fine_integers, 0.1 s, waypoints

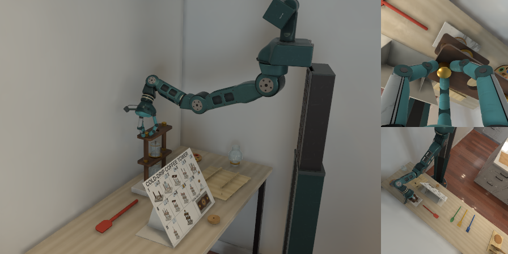R 643 -114 331, 0 0 -100, -31 -95 1, 25, tips 0 -22 152, 18 10 151, -18 10 152. Base. Camera 153 1765 1094, 13 -93 -35, -99 -15 3
64294,-11418,33096,30986,-4857,-41,2507,0,-2163,15212,1774,1024,15147,-1766,1020,15196,0,0,0

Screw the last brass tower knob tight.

64292,-11418,33048,30153,-8700,-48,375,0,311,13767,-1317,-778,12873,1359,-824,12828,25,0,2
